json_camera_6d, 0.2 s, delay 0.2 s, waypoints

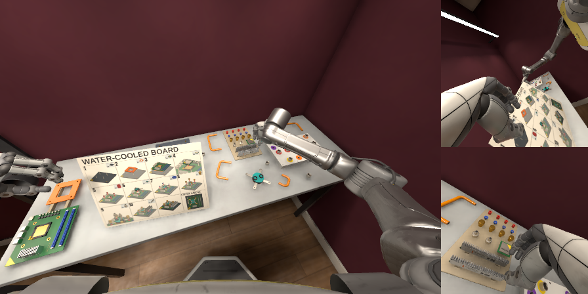R 205 -37 810, 0 72 70, -10 -69 71, 32, tips 15 26 134, 26 75 136, 7 75 136, -11 43 71. L -449 95 386, 43 42 80, -72 70 2, 29, tips 15 -28 134, 26 -73 135, 7 -74 135, -11 -44 71. Base. Camera 1457, 0 -68 -73
{"right": {"position": [0.205, -0.037, 0.810], "rotation": [-0.995, 0.071, -0.073, -0.102, -0.694, 0.713], "gripper": 0.032, "thumb": [0.015, 0.026, 0.134], "index": [0.026, 0.075, 0.136], "middle": [0.007, 0.075, 0.136], "ring": [-0.011, 0.043, 0.071]}, "left": {"position": [-0.449, 0.095, 0.386], "rotation": [0.549, 0.581, -0.601, -0.715, 0.699, 0.022], "gripper": 0.029, "thumb": [0.015, -0.028, 0.134], "index": [0.026, -0.073, 0.135], "middle": [0.007, -0.074, 0.135], "ring": [-0.011, -0.044, 0.071]}, "base": [0.000, 0.000, 0.000]}

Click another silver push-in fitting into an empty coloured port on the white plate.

{"right": {"position": [0.124, -0.029, 0.803], "rotation": [-0.922, 0.274, -0.273, -0.386, -0.647, 0.657], "gripper": 0.033, "thumb": [0.015, 0.026, 0.134], "index": [0.026, 0.075, 0.136], "middle": [0.007, 0.075, 0.136], "ring": [-0.011, 0.044, 0.071]}, "left": {"position": [-0.449, 0.096, 0.386], "rotation": [0.551, 0.579, -0.601, -0.710, 0.704, 0.028], "gripper": 0.029, "thumb": [0.015, -0.028, 0.134], "index": [0.026, -0.073, 0.136], "middle": [0.007, -0.074, 0.136], "ring": [-0.011, -0.044, 0.071]}, "base": [0.000, 0.000, 0.000]}
